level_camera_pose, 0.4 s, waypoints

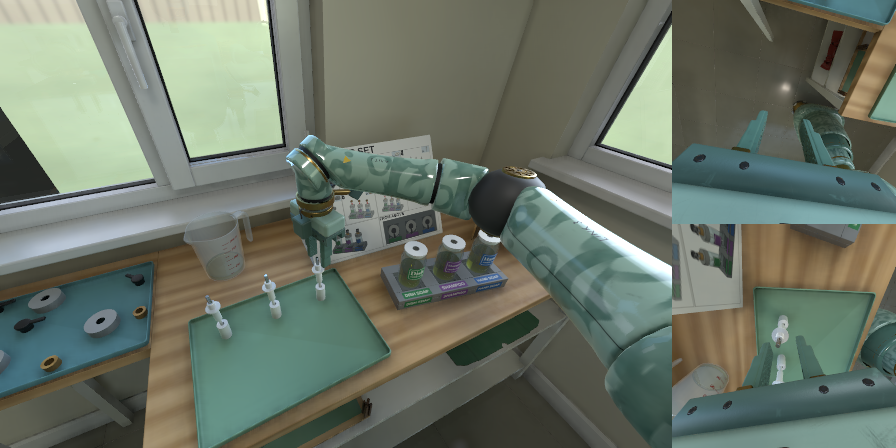R -36 407 428, 1 100 0, 67 -1 -74, 34. L -495 325 34, -1 100 0, 91 1 40, 46. Base. Head -24 37. Camera 551, 0 60 80, 100 0 0
R491602357501600500567499426034 L376581258499600500591501540046 B500500500 E500500

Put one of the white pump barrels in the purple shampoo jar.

R491610357500600500568500427034 L376581258499600500591501541046
